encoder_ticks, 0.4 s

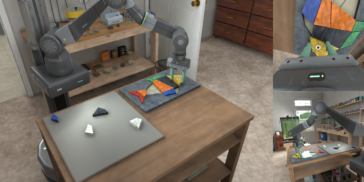R joints -45 64 50 0 66 -63, 580 434 42, 0 0 -100, -95 -31 0, 51. Torso joints 483. Base. Camera 1300 -426 719, -65 52 -56, 64 77 -3
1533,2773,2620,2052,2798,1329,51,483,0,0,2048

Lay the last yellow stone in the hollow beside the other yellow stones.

1530,2771,2632,2052,2787,1331,42,483,0,0,2048
